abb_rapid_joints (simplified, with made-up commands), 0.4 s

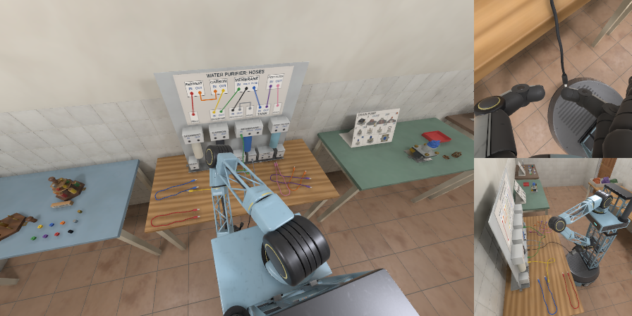R joints -13 96 23 136 -131 87 -55, 296 70 780, 43 -41 -81, -73 -68 -5, 25, tips 0 -25 158, 30 125 157, 0 23 160, -30 125 157. Torso joints 744. Base. Head -16 50. Camera 14 182 1891, 62 -18 -77, -28 -96 0
MoveAbsJ [-12.8,96.3,22.8,136.4,-131.3,86.9,-54.9], v10, fine, tool0;
g_MoveTo 24.7;
Set_thumb [0.0,-25.2,157.8];
Set_index [30.3,124.6,156.8];
Set_middle [0.0,22.9,159.8];
Set_ring [-30.3,124.6,156.5];
Set_torso [744.3];
Set_base [0.0,0.0,0.0];
Set_head [-16.0,50.0];

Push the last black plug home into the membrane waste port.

MoveAbsJ [-9.4,100.4,26.3,119.8,-109.1,75.4,-78.8], v200, fine, tool0;
Set_thumb [0.0,-25.1,157.8];
Set_middle [0.0,22.8,159.9];
Set_ring [-30.3,124.3,156.8];
Set_torso [745.2];
Set_base [0.2,0.0,0.0];
